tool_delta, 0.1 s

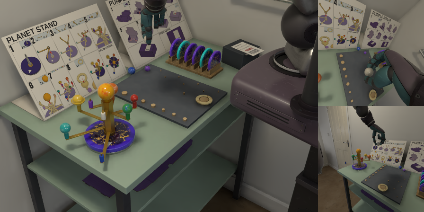R -34 498 1127, 0 100 0, -12 0 99, 23, tips 15 28 124, 24 65 125, 6 65 125, -10 41 63, -21 40 57. Base. Camera 764, 0 56 83, 100 0 0

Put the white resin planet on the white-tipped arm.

R526462498500500526485t500503500i499499499m500498500r500500500l500500500 B500500500
